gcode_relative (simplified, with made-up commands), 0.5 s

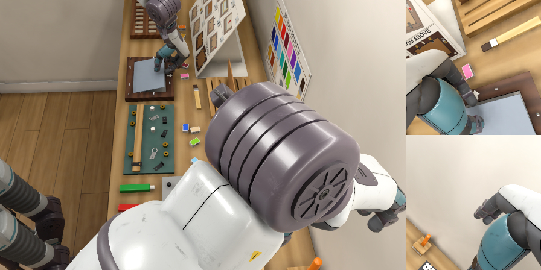R 518 -570 541, 0 0 -100, 100 0 0, 119, tips 21 -14 152, 30 130 154, 6 130 155. L 556 324 55, -48 14 -86, -88 -4 48, 8, tips 22 -38 153, 23 -79 155, 9 -54 93. Base. Camera 285 -734 988, 25 60 -76, 94 -34 4

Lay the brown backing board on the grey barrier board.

T2 G91 G1 X2.6 Y0.4 Z21.2 A-4.1 B-14.3 C0.4 S7.6
